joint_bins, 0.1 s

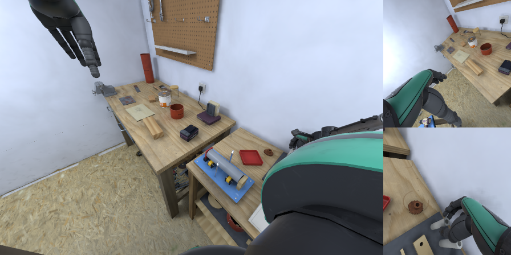R joints 8 107 -75 78 48 2 92, 205 -763 96, 0 0 -100, 64 -77 0, 26, tips 15 27 124, 23 67 126, 6 67 125, -10 40 66, -22 39 60. L joints 101 12 -57 82 58 -110 57, 497 -7 544, 0 0 -100, -100 0 0, 96, tips 15 12 123, 21 -106 124, 4 -106 125, -13 -107 122, -28 -104 102. Torso joints 403. Base. Head -30 38. Camera 79 -43 624, 67 -39 -62, -50 -87 1

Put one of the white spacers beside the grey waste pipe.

129 128 128 128 128 128 128 44 128 128 128 128 127 128 128 127 128 128 128 128 128 128 128 128 128 128 128 128 128 128 255 128 128 128 128 128 128 128 128 128 128 128 128 128 128 128 128 128 128 128 128 128
